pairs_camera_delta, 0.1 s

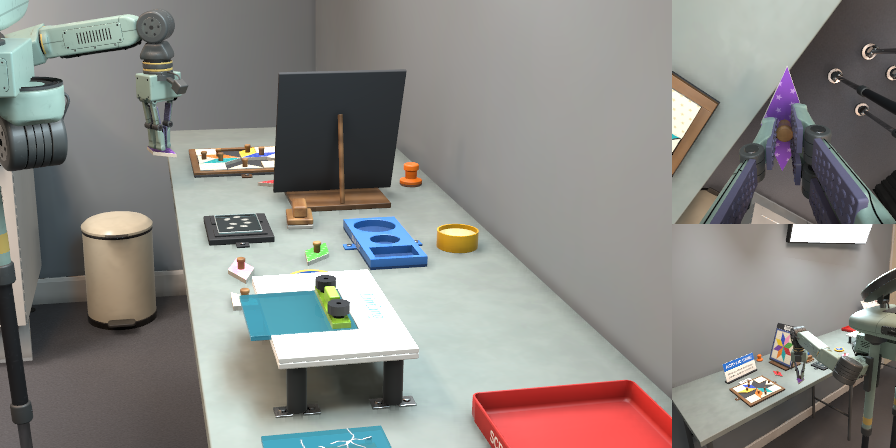R -379 -181 2190, 0 96 29, -67 22 -71, 12. Base. Camera 589, 1 -95 -30

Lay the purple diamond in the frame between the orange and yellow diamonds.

position x=+1 y=+0 z=-1 rotation rx=+0.2 ry=+0.0 rz=+0.2 grip=-12 | base forward=-27 left=+22 turn_left=+3.6
